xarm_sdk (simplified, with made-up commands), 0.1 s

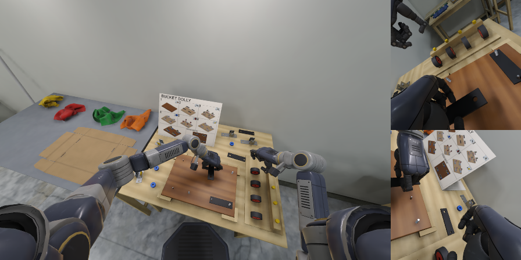R 410 -308 160, 0 1 -100, 91 42 0, 27, tips 16 18 107, 16 76 107, 6 44 74, -10 40 66, -22 39 59. L 422 -89 70, -5 1 -100, 12 99 0, 16, tips 17 -25 107, 18 -67 108, 6 -45 64, -10 -42 56, -22 -42 51. Base. Head 0 49. Camera 112 -1 758, 66 0 -75, 0 -100 0
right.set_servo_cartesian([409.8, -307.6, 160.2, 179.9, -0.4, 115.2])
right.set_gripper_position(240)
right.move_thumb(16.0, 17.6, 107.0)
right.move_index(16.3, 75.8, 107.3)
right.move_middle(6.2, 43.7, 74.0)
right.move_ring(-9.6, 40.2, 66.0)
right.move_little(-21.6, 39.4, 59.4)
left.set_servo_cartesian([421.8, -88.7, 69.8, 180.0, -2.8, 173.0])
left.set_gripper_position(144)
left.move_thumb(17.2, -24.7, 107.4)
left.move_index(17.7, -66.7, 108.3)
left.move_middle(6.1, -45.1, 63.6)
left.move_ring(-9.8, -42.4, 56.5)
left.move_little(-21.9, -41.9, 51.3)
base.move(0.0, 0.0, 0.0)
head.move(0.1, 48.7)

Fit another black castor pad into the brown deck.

right.set_servo_cartesian([409.8, -307.8, 160.2, 179.9, -0.4, 115.2])
right.set_gripper_position(242)
right.move_thumb(16.0, 17.7, 107.0)
right.move_index(16.3, 75.7, 107.3)
right.move_middle(6.2, 43.9, 74.1)
right.move_ring(-9.7, 40.2, 65.7)
right.move_little(-21.2, 39.4, 58.8)
left.set_servo_cartesian([422.8, -97.6, 70.1, 179.9, -2.8, 182.0])
left.set_gripper_position(8)
left.move_thumb(17.6, -36.5, 102.4)
left.move_index(19.6, -54.7, 103.0)
left.move_middle(6.1, -45.1, 63.5)
left.move_ring(-10.2, -42.9, 57.2)
left.move_little(-21.6, -42.0, 51.2)
base.move(-0.2, 0.0, 0.0)
head.move(0.0, 48.6)
